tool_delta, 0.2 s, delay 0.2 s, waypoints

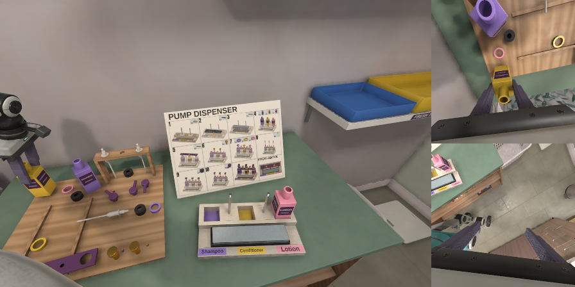R 470 190 -62, 0 100 0, 90 0 -44, 128. L -619 464 427, -25 97 -4, 16 0 -99, 47. Base. Head 26 38. Camera 577, 0 62 79, 100 0 0

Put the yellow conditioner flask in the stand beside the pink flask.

R500500500 L499492407499501500494 B500500500 E497500
